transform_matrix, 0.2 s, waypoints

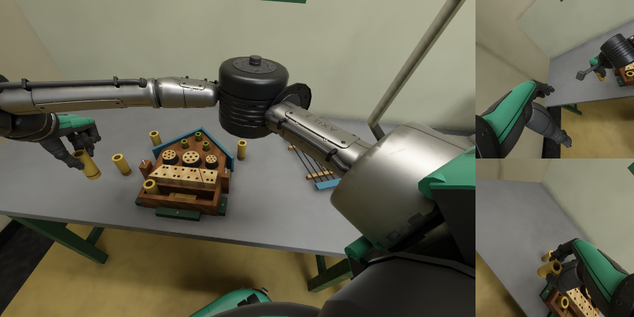R 526 126 172, -4 2 -100, 97 -24 -4, 23, tips 15 28 124, 24 67 126, 6 66 125, -10 42 58, -22 41 52. L 409 331 396, 0 0 -100, -99 16 0, 96, tips 15 12 123, 21 -106 124, 4 -106 125, -13 -107 122, -28 -104 102. Base. Head -28 43. Camera 114 -38 505, 58 -34 -74, -46 -88 4
right matrix: 0.244 0.969 -0.037 0.526 0.970 -0.244 0.017 0.126 0.008 -0.040 -0.999 0.172; gripper: 0.023; thumb: 0.015 0.028 0.124; index: 0.024 0.067 0.126; middle: 0.006 0.066 0.125; ring: -0.010 0.042 0.058; little: -0.022 0.041 0.052
left matrix: -0.162 -0.987 0.003 0.409 -0.987 0.162 -0.001 0.331 0.000 -0.003 -1.000 0.396; gripper: 0.096; thumb: 0.015 0.012 0.123; index: 0.021 -0.106 0.124; middle: 0.004 -0.106 0.125; ring: -0.013 -0.107 0.122; little: -0.028 -0.104 0.102
base: 0.000 0.000 0.000
head: -0.486 0.750

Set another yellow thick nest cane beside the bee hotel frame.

right matrix: 0.244 0.969 -0.026 0.531 0.970 -0.243 0.023 0.131 0.016 -0.031 -0.999 0.114; gripper: 0.008; thumb: 0.016 0.036 0.122; index: 0.023 0.062 0.125; middle: 0.006 0.064 0.124; ring: -0.010 0.042 0.057; little: -0.021 0.041 0.052
left matrix: -0.163 -0.987 0.003 0.410 -0.987 0.163 -0.001 0.331 0.001 -0.003 -1.000 0.396
